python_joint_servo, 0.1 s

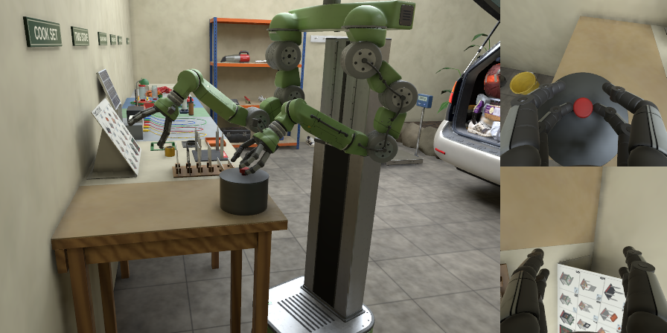R joints 12 -13 60 81 147 104 147, 610 -310 201, 65 -14 -75, 73 -15 66, 122, tips 18 -69 149, 18 69 150, -18 67 150, -18 -67 150. L joints -37 -50 49 117 134 86 -90, 421 48 144, 74 -13 -66, -17 -99 0, 54, tips 18 35 146, 18 -35 146, -18 -24 145, -18 23 145. Torso joints 757. Base. Camera 1059 1054 516, -53 -79 -30, -84 55 2
right.servo_j([0.207, -0.220, 1.041, 1.411, 2.566, 1.817, 2.572])
right.gripper.move(0.122)
right.move_thumb(0.018, -0.069, 0.149)
right.move_index(0.018, 0.069, 0.150)
right.move_middle(-0.018, 0.067, 0.150)
right.move_ring(-0.018, -0.067, 0.150)
left.servo_j([-0.647, -0.875, 0.863, 2.049, 2.336, 1.509, -1.566])
left.gripper.move(0.054)
left.move_thumb(0.018, 0.035, 0.146)
left.move_index(0.018, -0.035, 0.146)
left.move_middle(-0.018, -0.024, 0.145)
left.move_ring(-0.018, 0.023, 0.145)
torso.move(0.757)
base.move(0.000, 0.000, 0.000)

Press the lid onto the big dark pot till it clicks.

right.gripper.move(0.126)
right.move_thumb(0.018, -0.075, 0.147)
right.move_index(0.018, 0.075, 0.147)
right.move_middle(-0.018, 0.075, 0.147)
right.move_ring(-0.018, -0.075, 0.147)
left.servo_j([-0.652, -0.889, 0.942, 2.070, 2.300, 1.614, -1.636])
left.gripper.move(0.067)
left.move_thumb(0.018, 0.044, 0.146)
left.move_index(0.018, -0.044, 0.146)
left.move_middle(-0.018, -0.038, 0.146)
left.move_ring(-0.018, 0.036, 0.146)
